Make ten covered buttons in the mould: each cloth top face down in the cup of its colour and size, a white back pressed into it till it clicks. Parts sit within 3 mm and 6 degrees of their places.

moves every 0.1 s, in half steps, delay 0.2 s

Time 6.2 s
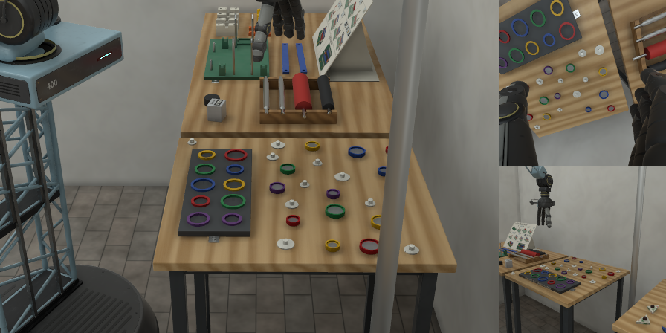C529 R519653679500600500546500589152t500408676i530590678m500590678r470590678e423520665

hold
Ri500503499r500503499
Ri500513494r500513494
Ri500520490r500520490
Ri500528482r500528482
Ri500522485r500522485
Ri500515489r500515489
Ri500507494r500507494
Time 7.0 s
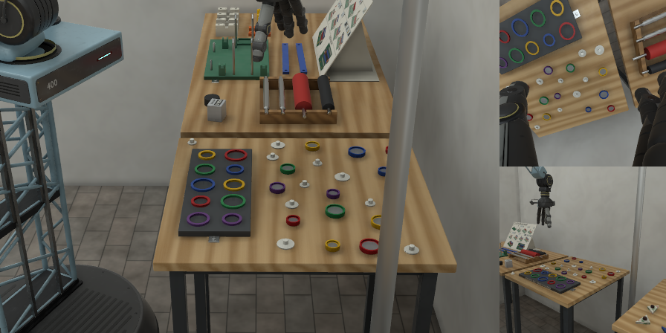C529 R519653679500600500546500589152t500407676i530614666m500590678r470614666e423520665

hold
Ri500501499r500501499
R504500499t500504500m500497500
R510502496t500507500m500493500
R523506492t500510500m500490500
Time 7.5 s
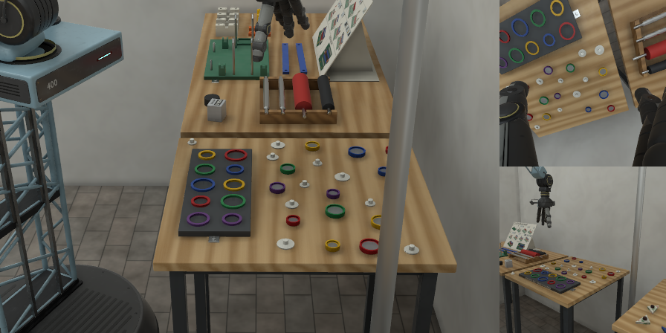C529 R519653679500600500546500589152t500407676i530621660m500590678r470621660e423520665

R534510487500502500500t500511500m500490500
R551516482t500510499m500490499
R563524476t500508499m500489499
R576534473499502499500t500506499m500489499
R584542470499504499500t500506500m500490500
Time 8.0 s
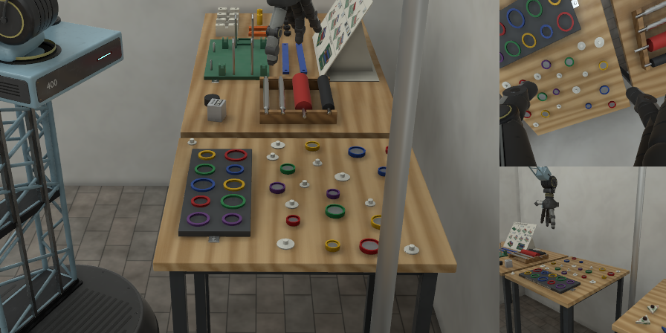C529 R528656675500600500547500588129t500422676i530623659m500575678r470623659e429524663

R591552469t500507500m500490500
R599560468501502499500t500508500m500489500
R601570465501504499500t500508500m500488500
R603576463500504497500t500509500m500488500
R600582466t500509500m500488500
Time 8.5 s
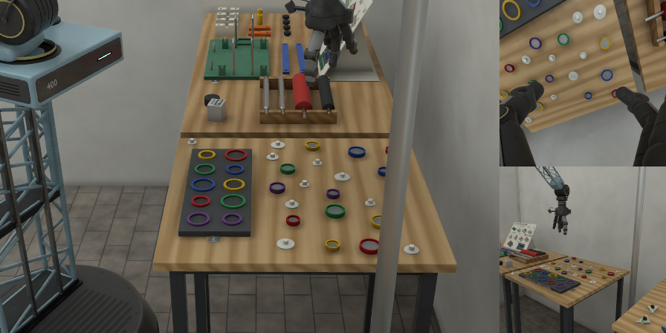C529 R551668667499600500549500587104t500431676i530623659m500559678r470623659e449539659

R594586469500502497500t500509500m500488500
R587588470500504497500t500509500m500488500
R580590471t500509500m500488500
R569586477t500509500m500489500
R556580480499502496500t500509500m500495500
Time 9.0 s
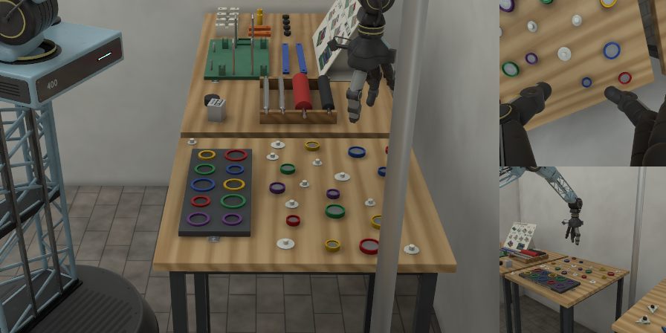C529 R575690659499600501551500586075t500443676i530623659m500541678r470623659e471564655

R540568487t500510500m500496500
R526558492t500511500
R516544496499500499500t500512500m500498500
R506530497t500512500
R500516500t500501500i500501499m500496500r500501499
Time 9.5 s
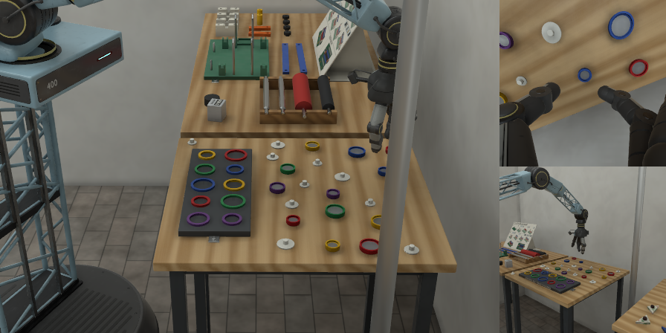C529 R587709655500600500552500585051t500458676i530623659m500532678r470623659e483588654

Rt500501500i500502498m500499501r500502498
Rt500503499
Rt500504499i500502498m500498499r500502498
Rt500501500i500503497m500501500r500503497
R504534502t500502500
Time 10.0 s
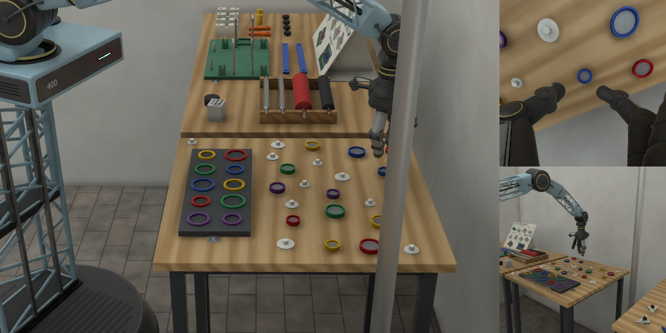C529 R587711655500600500552500585045t500463676i530622660m500531679r470622660e484589654

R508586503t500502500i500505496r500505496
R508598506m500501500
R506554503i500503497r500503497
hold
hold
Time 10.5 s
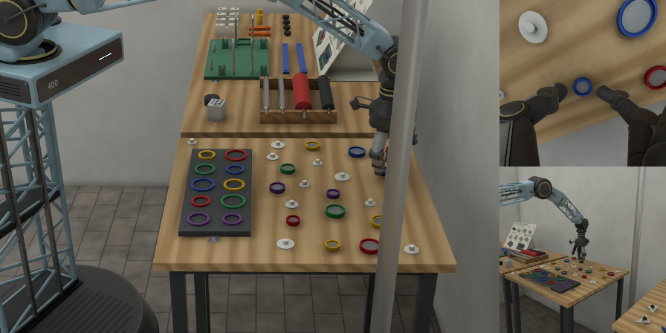C529 R588726656499600500552501585043t500466676i530625657m500531678r470625657e487599655

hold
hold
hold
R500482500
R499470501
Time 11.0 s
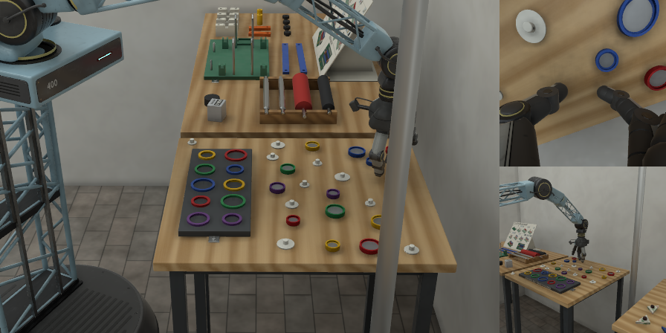C529 R588725656500600500552500585042t500466676i530625657m500531678r470625657e487599655

R492472515501500499500
R485490531
R483502538
R485508536
R489518521
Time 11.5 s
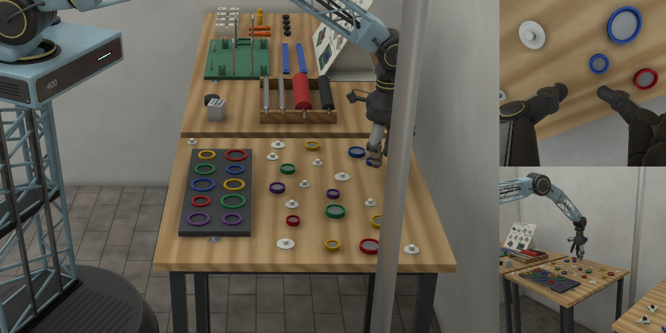C529 R586721660501600500552499585042t500466676i530625657m500531678r470625657e486594656

R496526507
R499522499
R500508500
hold
hold
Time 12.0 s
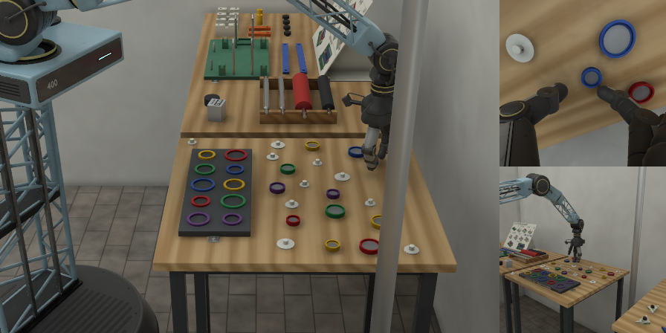C529 R585726663500600500552500585042t500466676i530625657m500532678r470625657e486595658

R499484499
R499468501
R495470510
R492488521
R491504525
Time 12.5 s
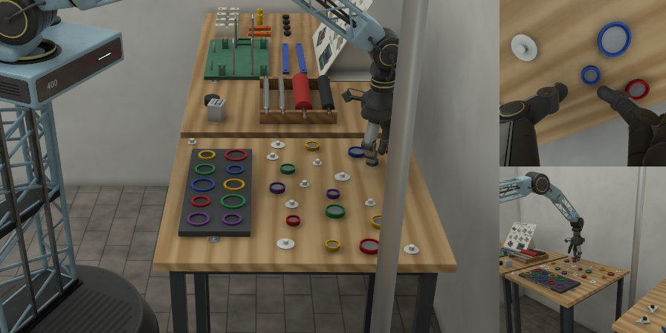C529 R584722664501600500552500585042t500466676i530625657m500532678r470625657e486592658

R489510524
R492520515
R498526507
R500520500
hold
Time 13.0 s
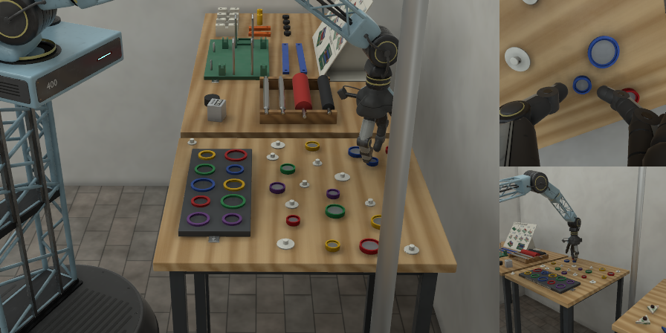C529 R582724669500600500552500585042t500466676i530625657m500532678r470625657e485591661

R500498500500500500500
hold
hold
R500506500t500501500m500498500
R500512500t500504500m500495500
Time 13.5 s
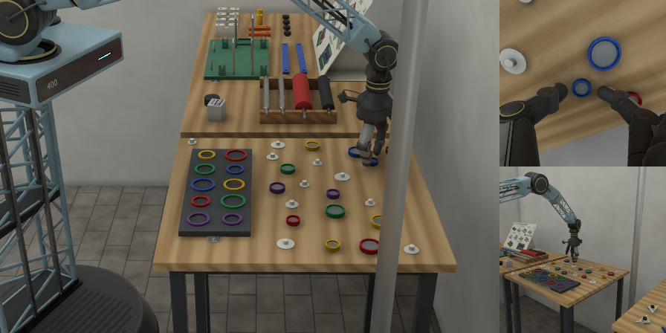C529 R583726669500600500552500585042t500466676i530625657m500532678r470625657e486593661

R500512500m500495500
Rt500504500m500495500
Rt500504500m500495500
Rt500504500m500495500
Rt500504500m500495500
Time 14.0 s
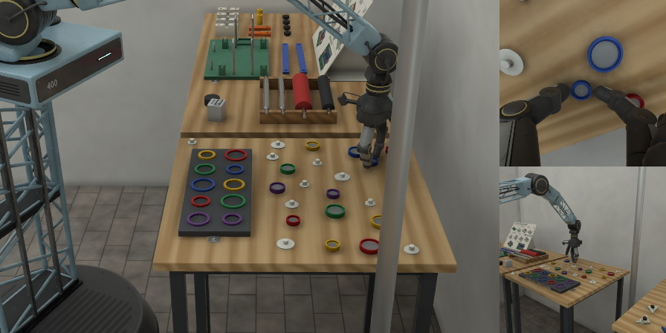C529 R583728669500600500552500585033t500470676i530625657m500526678r470625657e487594661

R500498500t500504500m500495500
R500484500t500501500i500498502m500497499r500498502
R497466500i500495504r500495504
R480450497i500493506r500493506
R461448493i500494505r500494505
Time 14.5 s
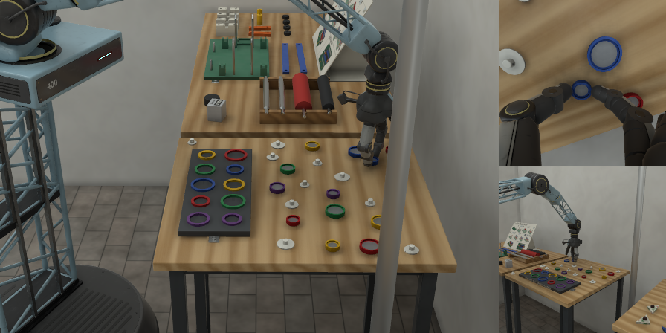C529 R583726669500600500552500585027t500472676i530624657m500523679r470624657e486593661

R428462488t500503499i500496504m500496499r500495504
R403478484
R379490482
R366496480i500501499m500497499
R359500479
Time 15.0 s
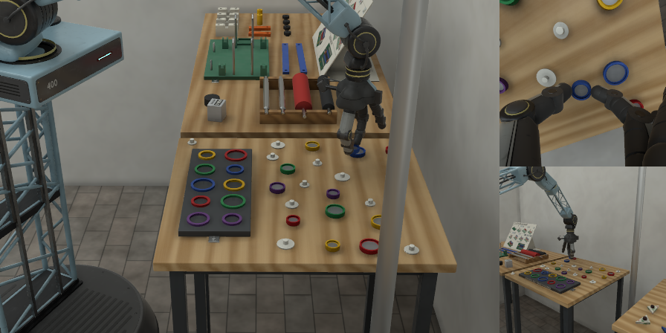C529 R563716666501600500553500585027t500472676i530617663m500522678r470616664e476571657

R361500477
R361498477i500499500
R359498479
R359500479i500497502
R362500479
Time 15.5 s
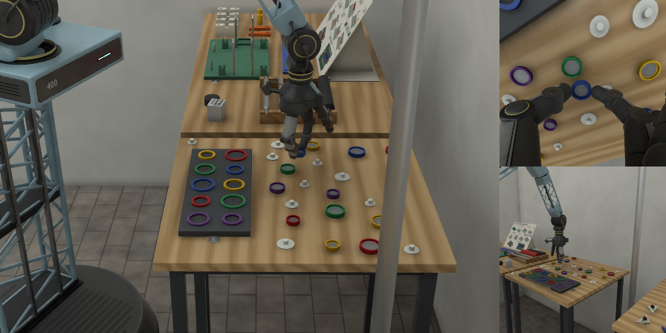C529 R527716660501600500553499585027t500472676i530617663m500522678r470616664e461551654

R375500481
R392500484500498503500
R420504488
R448508491
R473520495
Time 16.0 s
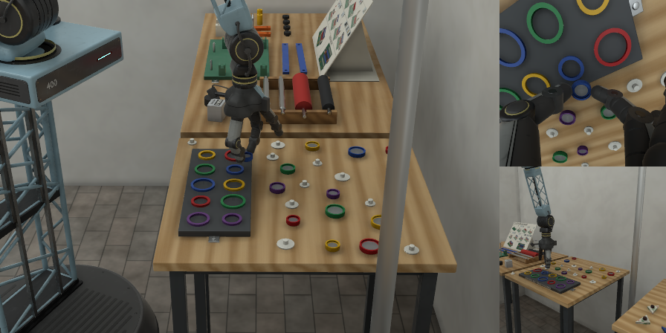C529 R499716656501600500552500585027t500472676i530615664m500522678r470616664e452542653

R493526498
R500520500
hold
hold
hold
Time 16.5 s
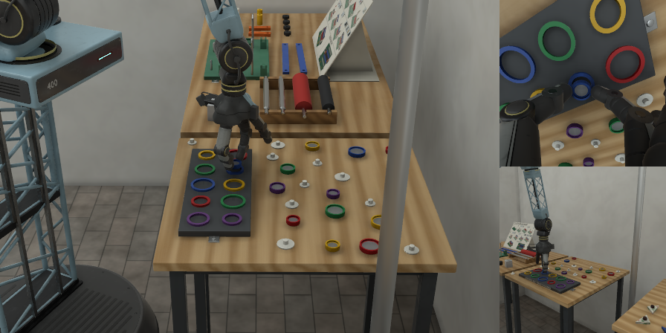C529 R494721655500600500552500585027t500472676i530615665m500522678r470616664e453543652

R500504500
R500510500
R500514500
R500516500
R500512500
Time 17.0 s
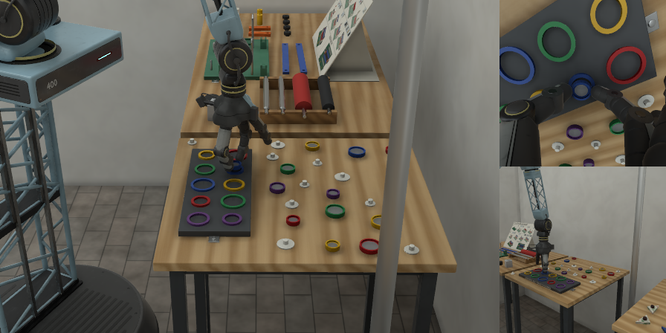C529 R494722655500600500552500585027t500472676i530615665m500522678r470616664e454544653

hold
hold
R500500500t500502500m500497500
R500498500t500501500m500499500
Rt500499500m500501500
hold
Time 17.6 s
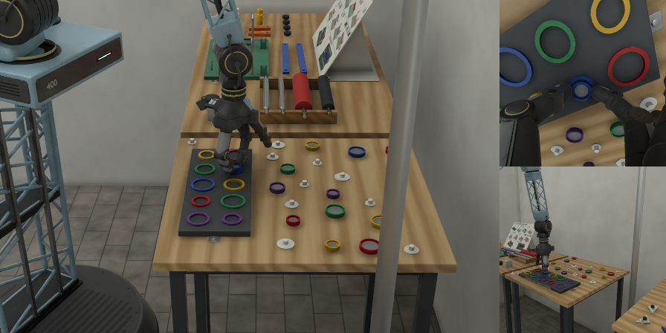C529 R494724655500600500552500585028t500472676i530615665m500523678r470616664e455545653

Rt500499500m500501500
R500498500t500498500m500501500
R500482500t500496500m500503500
R501468499t500494500i500503498m500507500r500503498
R513466493t500496500i500506495m500507500r500505496
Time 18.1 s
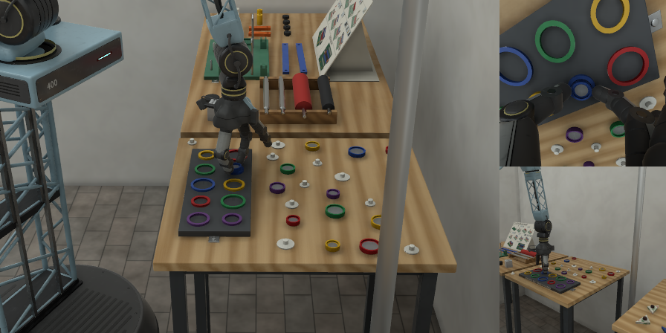C529 R494723655500600500552500585030t500471676i530615665m500524678r470616664e455545653

R530478485t500498500i500507494r500506495
R557490473i500506495r500505495
R579498464r500504497
R596500456i500503498r500503498
R606500452
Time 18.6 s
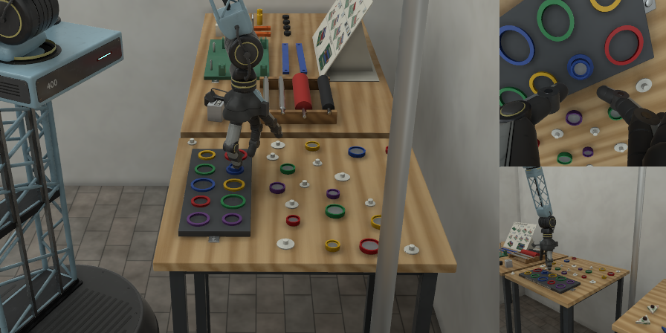C529 R502717652500600500552500585042t500466676i530623658m500531678r470622659e452543650

R612500450
R612500450
R610500451e536554477
R609500452e537556481
R600504458e536556483
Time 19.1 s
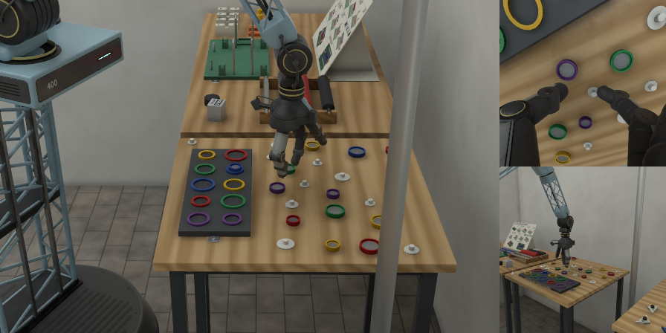C529 R530717639499600500552500585042t500466676i530625657m500532678r470625657e459554640

R586508460e533554483
R563522471
R543536481
R520542492
R506534497
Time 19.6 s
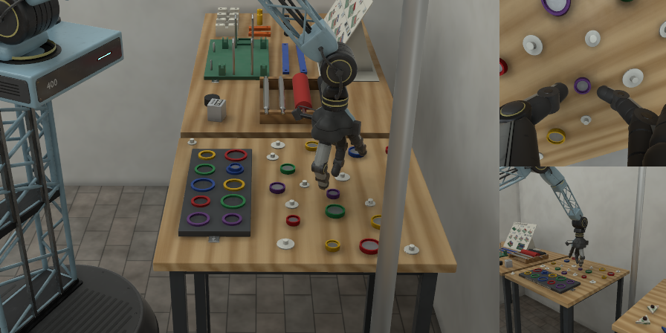C529 R552721629499600500552500585042t500466676i530625657m500532678r470625657e470572635

R499520501
hold
hold
hold
hold
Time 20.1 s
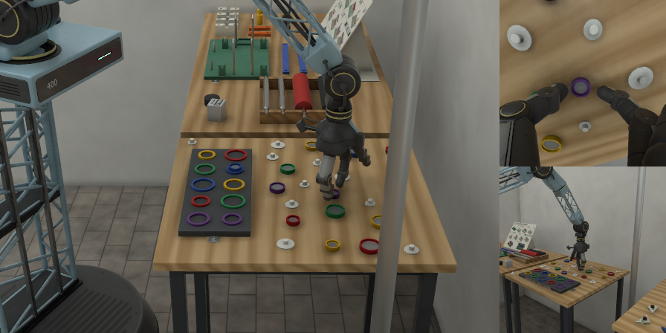C529 R553726629500600500552500586042t500466676i530625657m500532678r470625657e472575635

hold
R496506498t500504500m500496500
R496512498t500505500m500494500
R496510498t500505500
Rt500505500m500494500
Rt500505500m500494500
Rt500505500m500494500
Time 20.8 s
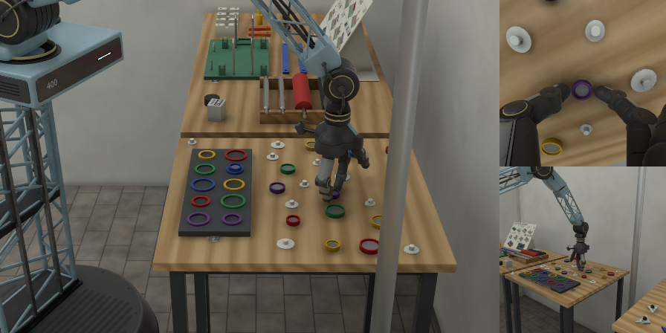C529 R552728629500600500552500585032t500471676i530625657m500526678r470625657e472576635

Rt500501499m500497499
R500498500t500502499i500498502m500496498r500498502
R500484500i500497503r500497503
R499466499i500496503m500497499r500496503
R485450492i500497503r500497503
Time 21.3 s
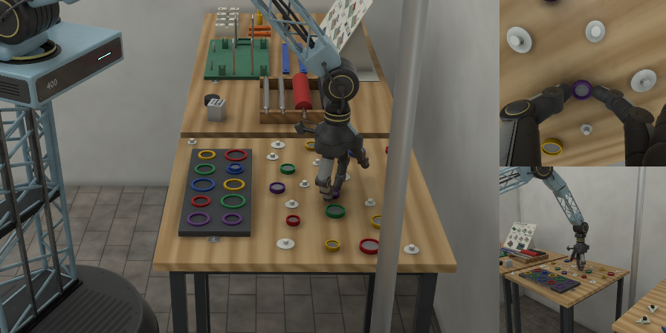C529 R552727629500600500552500586027t500472676i530623658m500523678r470623658e472575635

R468450483
R443466471i500496503r500496503
R421484459i500497502r500497502
R402494449
R393498444i500498501r500498501
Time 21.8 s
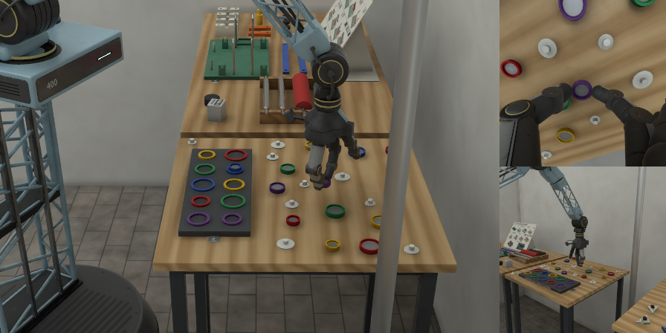C529 R542718623500600500552500586028t500472676i530617663m500523678r470617663e463564632

R388500443
R386500443
R386498443
R388500443
R400500449
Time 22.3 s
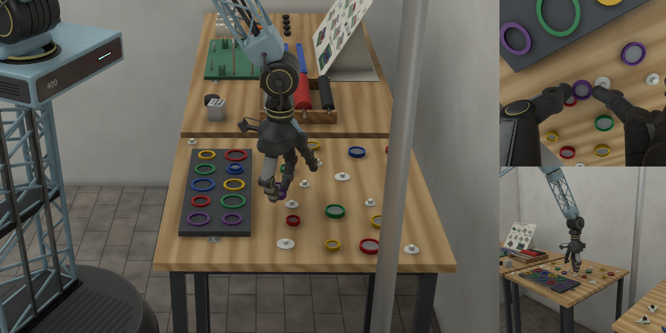C529 R516717610501600500552500585028t500472676i530615664m500523678r470615664e451555624

R414500455
R436502467
R457506478
R479516489
R494524497
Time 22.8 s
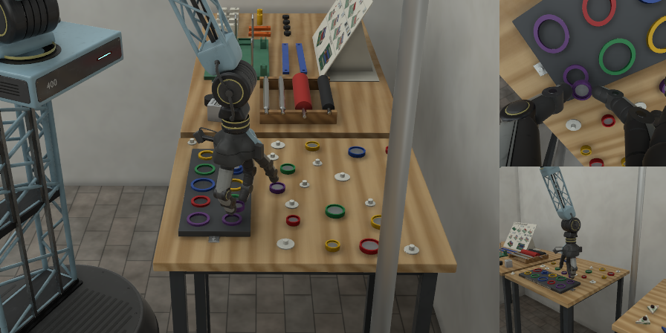C529 R493718599500600500552500585028t500472676i530615664m500523678r470615664e438548615

R501520501
hold
hold
hold
R497504500
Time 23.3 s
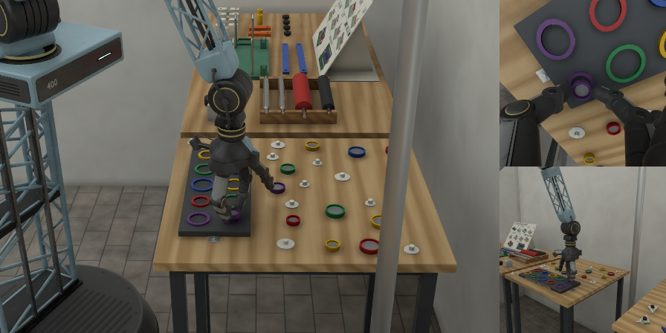C529 R492721598500600500552500585028t500472676i530615664m500523678r470615664e440550614

R494506500
R494512500
R499514499
R500512500
hold
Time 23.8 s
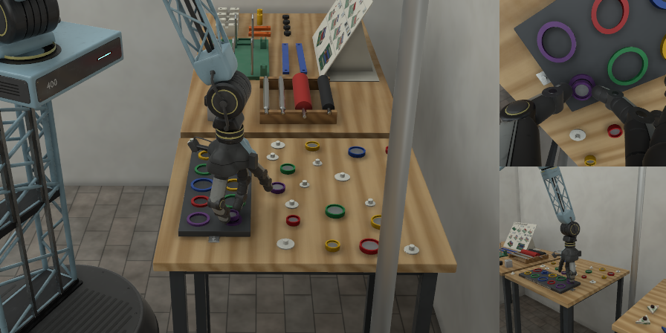C529 R491723598500600500552500585028t500472676i530615664m500523678r470615664e440551614

hold
R500500500t500502500m500498500
Rt500501500m500499500
R500498500t500499500m500501500
hold
Rt500499500m500501500
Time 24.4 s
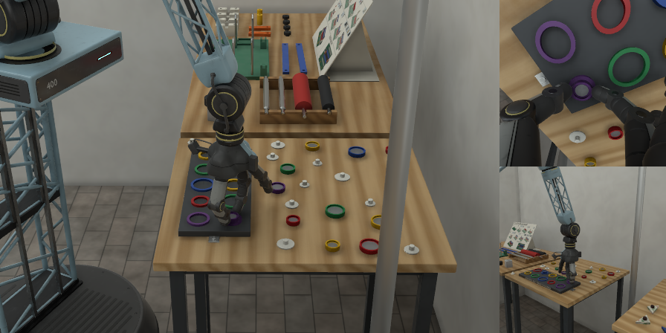C529 R492724598500600500552500585028t500472676i530615664m500523678r470615664e441552614

R500498500t500498500m500501500
R500482500t500497500m500503500
R503468500t500494500i500503498m500506500r500503498
R520466501t500496500i500506496m500506500r500506496
R544478503i500507495r500507495
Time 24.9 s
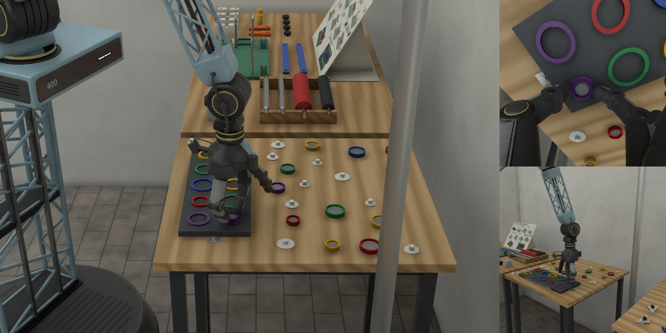C529 R492723598500600500552500585032t500470676i530615664m500525678r470615664e440551614

R581490504i500505496r500505496
R607496506500502500500i500503497r500503497
R620502508
R614508508i500503497r500503497
R589524507i500505496r500505496
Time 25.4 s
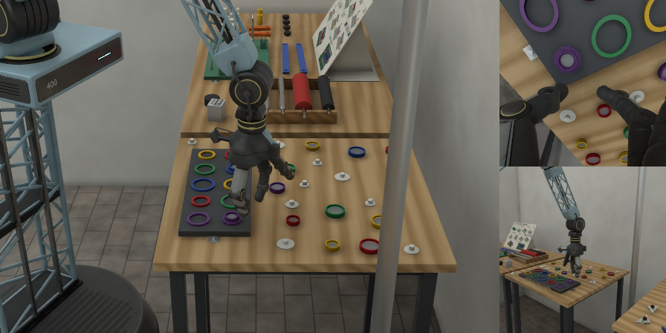C529 R506717599500600500552500585042t500466676i530622659m500531678r470622659e443553616

R559538505
R528542501i500503497r500503497
R510534502
R500518500
R497508500
